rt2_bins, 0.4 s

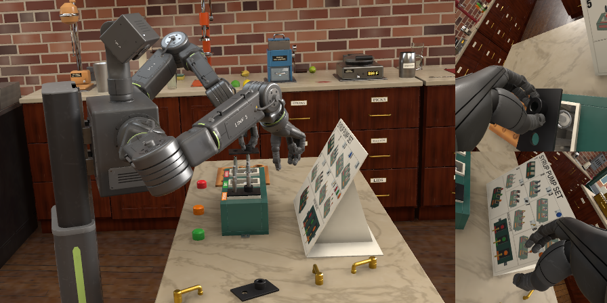R 392 -332 1053, 0 1 -100, 85 52 0, 41, tips 13 12 105, 20 66 106, 5 66 105, -8 34 55, -18 32 50. L 443 133 984, -1 2 -100, -88 -47 0, 19, tips 13 -24 104, 21 -57 105, 4 -55 105, -9 -36 47, -18 -35 43. Base. Camera -111 -1643 1448, 26 93 -25, 96 -28 -5

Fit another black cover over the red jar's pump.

0 128 128 128 128 128 128 123 128 128 128 128 128 128 128 128 128 128 128 128 128 128 128 128 127 120 128 128 126 242 128 128 128 128 128 128 128 128 128 128 128 128 128 128 128 128 128 128
